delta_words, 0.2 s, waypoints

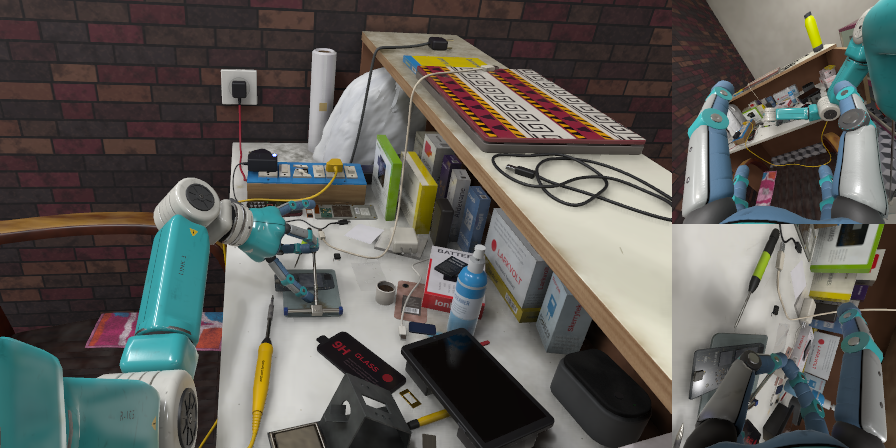R -10 467 715, 78 49 40, 63 -66 -42, 0, tips 0 -4 120, 76 0 122, 0 5 121, -82 0 118. L -566 201 391, 97 7 22, 23 -31 -92, 126, tips 0 73 123, 73 0 123, 0 -73 123, -73 0 123. Camera 528, 3 51 86, 100 -7 0

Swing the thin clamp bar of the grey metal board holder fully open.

R right 2 up 2 near 6 tipaway 10 ccw 4 tipleft 6t500522481i500500500m500468469r504500502 L right 1 away 2 tipaway 0
